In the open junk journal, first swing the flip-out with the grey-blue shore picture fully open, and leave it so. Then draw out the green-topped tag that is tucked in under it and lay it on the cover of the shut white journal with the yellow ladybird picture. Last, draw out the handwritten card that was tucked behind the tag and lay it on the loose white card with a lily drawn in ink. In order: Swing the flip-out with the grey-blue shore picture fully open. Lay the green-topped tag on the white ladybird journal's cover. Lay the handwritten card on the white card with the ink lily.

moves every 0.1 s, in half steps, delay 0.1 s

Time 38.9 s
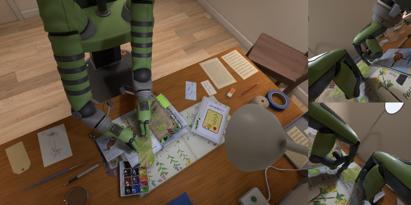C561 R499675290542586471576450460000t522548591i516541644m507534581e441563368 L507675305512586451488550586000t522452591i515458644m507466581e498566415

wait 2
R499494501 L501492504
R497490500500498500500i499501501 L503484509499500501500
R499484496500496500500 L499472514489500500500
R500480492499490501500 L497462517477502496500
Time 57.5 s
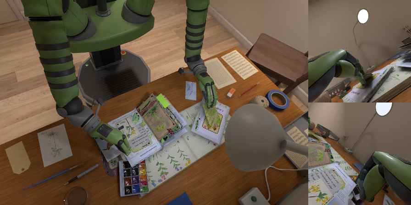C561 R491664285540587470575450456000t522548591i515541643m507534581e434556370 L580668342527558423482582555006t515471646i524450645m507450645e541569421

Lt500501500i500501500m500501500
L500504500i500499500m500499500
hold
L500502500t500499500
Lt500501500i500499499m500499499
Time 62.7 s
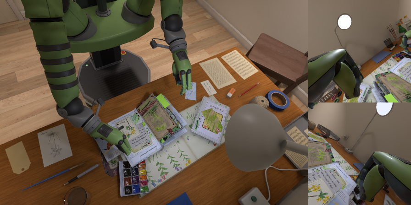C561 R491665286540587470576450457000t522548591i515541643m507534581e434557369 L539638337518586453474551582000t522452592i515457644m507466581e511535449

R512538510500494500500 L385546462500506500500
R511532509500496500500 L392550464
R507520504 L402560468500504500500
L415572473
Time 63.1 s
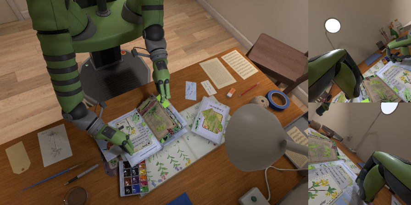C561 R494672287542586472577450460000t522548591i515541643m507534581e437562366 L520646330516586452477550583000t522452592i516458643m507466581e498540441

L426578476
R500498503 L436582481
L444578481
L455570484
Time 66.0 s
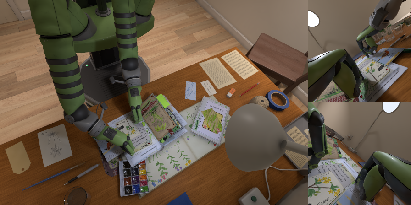C561 R494675287542586472577450460000t522548591i515541643m507534581e438563365 L499677321515586451479551583000t522452592i516459643m507466581e481562421

L506498495i499500501
Ri500500501 L507498493
L507498493
L509500492
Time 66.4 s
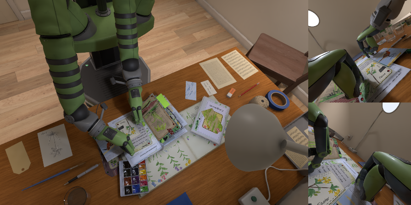C561 R494675287542586472577450460000t522548591i515541644m507534581e438563365 L500677320515586451479551583000t522452592i515459644m507466581e481563420

L509500492i500499500
L510500490i500498501
Ri499501500 L509500489
L509500489i499497501
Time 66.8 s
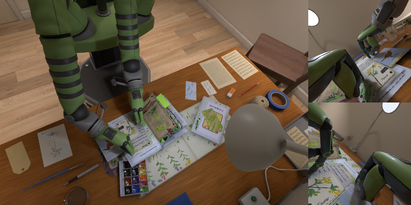C561 R494674287542586472577450460000t522548591i515541644m507534581e438563365 L501676318515586451478551583000t522452592i516460643m507466581e482563420

L509500489i499497501
L509500489
L510498488
L510498488i499497501
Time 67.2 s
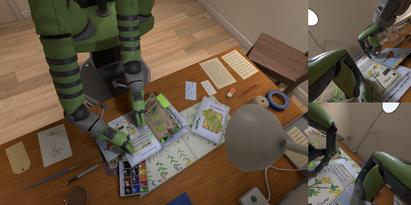C561 R494675287542586472577450460000t522548591i515541644m507534581e438563365 L502676316515586451479551583000t522452592i515459644m507466581e483564419

L510498488
L509498489
L509498489
L509498489
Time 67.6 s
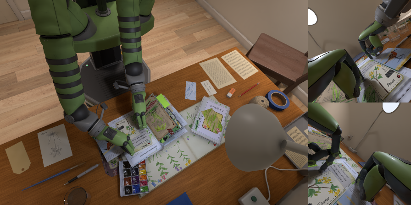C561 R494675287542586472577450460000t522548591i515541644m507534581e438563365 L504676314515586451479551583000t522452592i515458644m507466581e484564418

L509498489
L509498489
L509498489
L510498488
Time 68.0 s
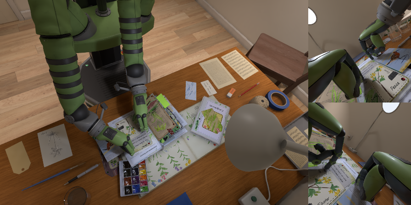C561 R494675287542586472577450460000t522548591i515541644m507534581e438563365 L505676311515586451479551583000t522452592i515458644m507466581e485565417

L510498488
L509498489i500499501
L506498489
Ri500501500 L505498487
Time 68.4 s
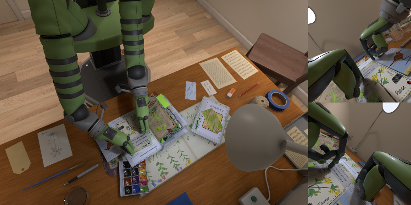C561 R494675287542586472577450460000t522548591i515541644m507534581e438563365 L507675309515586451479551583000t522452592i515458644m507466581e486566416

L502498487
L500498489
L500500489i499499500
L500498489
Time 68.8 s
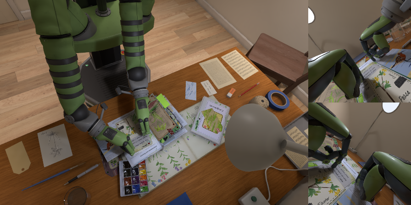C561 R494675287542586472577450460000t522548591i515542644m507534581e438563365 L507675307515586451479551583000t522452592i515458644m507466581e487567416

L502498487
L500498489
hold
hold
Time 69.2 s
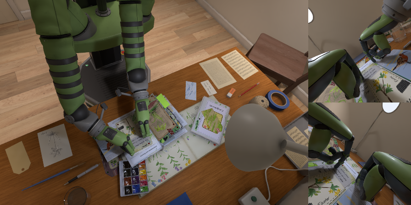C561 R494675287542586472577450460000t522548591i515542644m507534581e438563365 L507675305515586451479551583000t522452592i515459644m507466581e487568415

L500500500
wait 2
Ri499500500 L500492506500494500500i500499501
L497486514500490500500e466496510
L492484532500490500500e463486518
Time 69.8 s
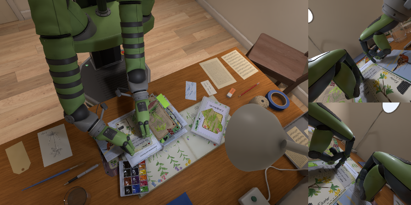C561 R494675287542586472577450460000t522548591i515542644m507534581e438563365 L507675305516586451478551583000t522452592i515458644m507466581e486568415

R500500503 L488486549i500501499e472476523
L481494562
L474500566
L467506564
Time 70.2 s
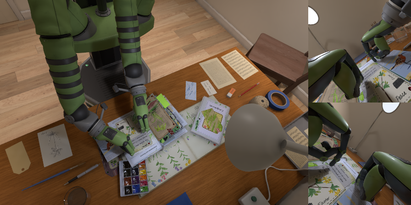C561 R494675287542586472577450461000t522548591i515542644m507534581e438563365 L506673311518586452474551582000t522452592i515459644m507466581e481565419

Ri500499500 L464508558
L472512543
L482514528
L492512512
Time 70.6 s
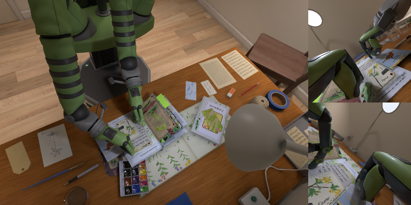C561 R494675287542586472577450461000t522548591i515542644m507534581e438563365 L500674321518586452474551582000t522452592i515459644m507466581e477562422

hold
hold
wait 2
L501500501
L501502501
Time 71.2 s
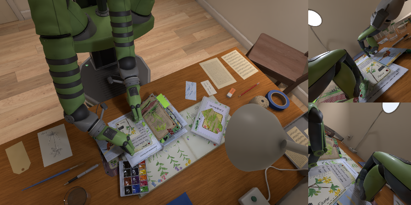C561 R494675287542586472577450461000t522548591i515542644m507534581e438563365 L499676322518586452474551582000t522452592i515459644m507466581e476562422

L501506501
L501506501499500501500
L501506501
R501498501 L500498503500500500500
